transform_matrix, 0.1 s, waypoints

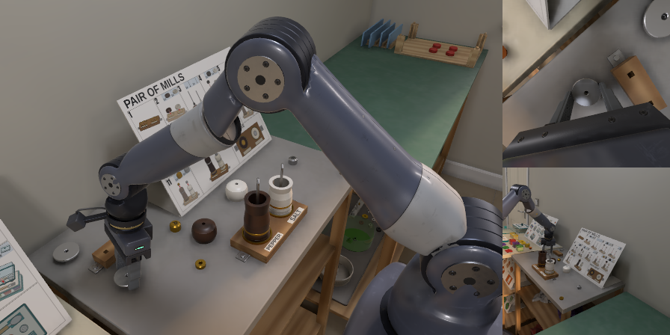R 586 183 19, 5 17 -99, 94 -34 -1, 51. Base. Camera 95 489 648, 45 -68 -58, -83 -55 1
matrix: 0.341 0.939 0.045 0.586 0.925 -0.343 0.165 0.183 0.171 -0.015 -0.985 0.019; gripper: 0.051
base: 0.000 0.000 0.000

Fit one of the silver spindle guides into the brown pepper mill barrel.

matrix: 0.332 0.942 0.055 0.586 0.928 -0.337 0.162 0.184 0.171 -0.003 -0.985 0.019; gripper: 0.041
